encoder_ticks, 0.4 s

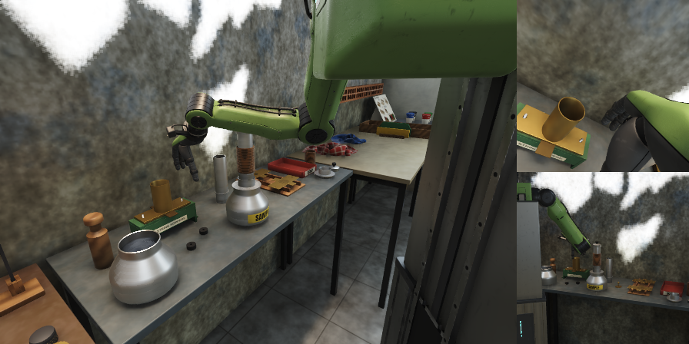R joints -4 36 110 -81 56, 446 -415 214, 2 -10 -99, 69 -72 9, 94, tips 15 -13 122, 21 96 126, 4 95 125, -13 98 121. Torso joints 917. Base. Camera 170 320 480, 8 -94 -34, -100 -7 -2
2006,2457,3296,1121,2683,94,15,-13,122,21,96,126,4,95,125,-13,98,121,917,0,0,2048

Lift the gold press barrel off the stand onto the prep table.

2187,2376,3081,1173,2564,79,15,0,124,21,93,126,4,93,125,-13,94,121,917,0,0,2048
